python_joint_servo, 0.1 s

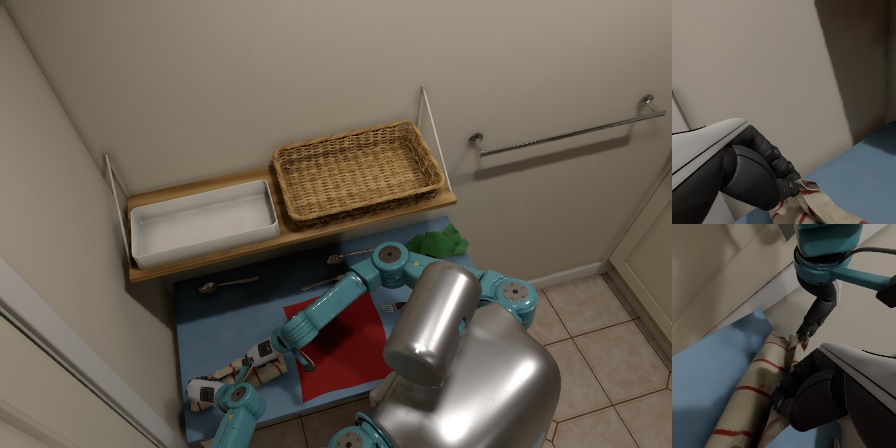R joints 90 -13 -93 77 50 -60 31, 471 214 101, 22 -10 -97, 44 90 1, 0, tips 14 49 120, 21 52 124, 3 55 124. L joints 76 75 -89 127 12 -72 133, 528 362 110, 51 -18 -84, -58 -79 -19, 0, tips 14 -40 124, 22 -47 125, 3 -47 125. Torso joints 246. Base. Camera -86 397 1386, 48 -39 -79, -67 -75 -3
right.servo_j([1.572, -0.225, -1.624, 1.337, 0.868, -1.044, 0.537])
right.gripper.move(0.000)
right.move_thumb(0.014, 0.049, 0.120)
right.move_index(0.021, 0.052, 0.124)
right.move_middle(0.003, 0.055, 0.124)
left.servo_j([1.320, 1.316, -1.547, 2.225, 0.217, -1.265, 2.320])
left.gripper.move(0.000)
left.move_thumb(0.014, -0.040, 0.124)
left.move_index(0.022, -0.047, 0.125)
left.move_middle(0.003, -0.047, 0.125)
torso.move(0.246)
base.move(0.000, 0.000, 0.000)

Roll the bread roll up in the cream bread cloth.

right.servo_j([1.534, -0.235, -1.613, 1.355, 0.813, -1.066, 0.533])
right.move_thumb(0.020, 0.074, 0.105)
right.move_index(0.020, 0.033, 0.114)
right.move_middle(0.005, 0.045, 0.119)
left.servo_j([1.274, 1.349, -1.567, 2.247, 0.124, -1.238, 2.394])
left.move_thumb(0.021, -0.075, 0.104)
left.move_index(0.017, -0.023, 0.111)
left.move_middle(0.005, -0.033, 0.117)
